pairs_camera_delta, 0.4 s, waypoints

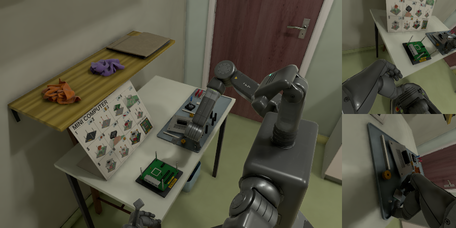R 138 148 1363, 36 67 65, -19 -63 75, 20, tips 17 23 106, 17 72 107, 7 44 75, -10 40 66, -21 39 60. L -59 381 947, 69 25 68, 68 12 -73, 20, tips 15 -29 124, 21 -64 125, 4 -64 125, -12 -65 122, -27 -67 109. Base. Camera 990, 0 -77 -64

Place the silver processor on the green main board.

R: position x=+0 y=+1 z=+0 rotation rx=+0.0 ry=-0.1 rz=+0.0 grip=-7 thumb thumb_x=+1 thumb_y=+5 thumb_z=+0 index index_x=+1 index_y=-5 index_z=+0 middle middle_x=+0 middle_y=+0 middle_z=+0 ring ring_x=+0 ring_y=+0 ring_z=+1 little little_x=+0 little_y=+0 little_z=-1 | L: position x=+0 y=+0 z=+0 grip=-1 thumb thumb_x=+0 thumb_y=+0 thumb_z=+0 index index_x=+0 index_y=+0 index_z=+1 middle middle_x=+0 middle_y=+0 middle_z=+0 ring ring_x=+0 ring_y=-1 ring_z=+0 little little_x=+0 little_y=+0 little_z=+0 | base forward=+0 left=+0 turn_left=+0.0
